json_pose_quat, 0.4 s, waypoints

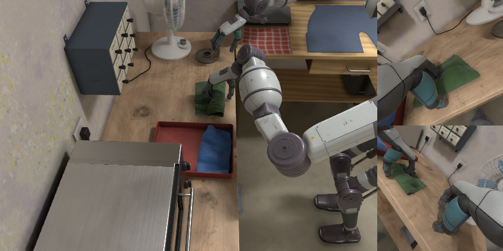R 687 -381 904, 16 7 -99, 89 42 17, 54, tips 21 21 153, 30 95 154, 6 96 154. L 703 -116 846, -1 1 -100, -100 -1 1, 62, tips 21 -17 153, 30 -99 155, 6 -99 155. Base. Camera 700 984 1855, 9 -67 -74, -100 -9 -4
{"right": {"position": [0.687, -0.381, 0.904], "rotation": [0.050, 0.534, 0.841, 0.070], "gripper": 0.054, "thumb": [0.021, 0.021, 0.153], "index": [0.030, 0.095, 0.154], "middle": [0.006, 0.096, 0.154]}, "left": {"position": [0.703, -0.116, 0.846], "rotation": [0.000, 0.712, -0.702, -0.006], "gripper": 0.062, "thumb": [0.021, -0.017, 0.153], "index": [0.030, -0.099, 0.155], "middle": [0.006, -0.099, 0.155]}, "base": [0.000, 0.000, 0.000]}

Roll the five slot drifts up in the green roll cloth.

{"right": {"position": [0.687, -0.381, 0.905]}, "left": {"position": [0.703, -0.116, 0.839], "thumb": [0.022, -0.017, 0.153]}}
